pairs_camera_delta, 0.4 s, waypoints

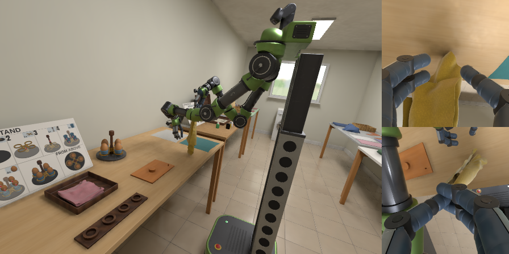R 36 -136 1265, -40 92 2, 53 22 82, 0, tips 0 -2 144, 12 -2 146, -12 2 148. L -82 71 1355, 24 97 10, 41 -19 89, 36, tips 0 27 146, 12 -26 147, -12 -26 147. Base. Camera 1381, 11 -96 -26

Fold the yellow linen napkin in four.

R: position x=+0 y=+0 z=+0 thumb thumb_x=+0 thumb_y=+22 thumb_z=-13 index index_x=+0 index_y=-17 index_z=-10 middle middle_x=+0 middle_y=-21 middle_z=-12 | L: position x=+22 y=+6 z=+11 rotation rx=-0.8 ry=+9.8 rz=+4.8 grip=+1 thumb thumb_x=+0 thumb_y=-1 thumb_z=+0 index index_x=+0 index_y=+1 index_z=+0 middle middle_x=+0 middle_y=+0 middle_z=+0 | base forward=+0 left=+0 turn_left=+0.0
